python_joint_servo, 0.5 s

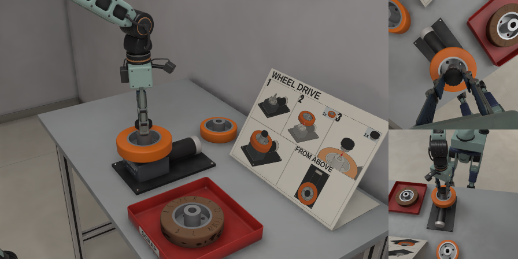R joints 27 40 35 94 -27 55 -147, 560 -19 173, 1 -1 -100, -25 -97 0, 48. Torso joints 416. Base. Camera 236 -1091 779, 36 79 -49, 91 -41 0
arm.servo_j([0.468, 0.694, 0.615, 1.642, -0.479, 0.952, -2.570])
arm.gripper.move(0.048)
torso.move(0.416)
base.move(0.000, 0.000, 0.000)

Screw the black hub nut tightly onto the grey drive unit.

arm.servo_j([0.318, 0.643, 0.390, 1.640, -0.294, 0.913, -1.711])
arm.gripper.move(0.038)
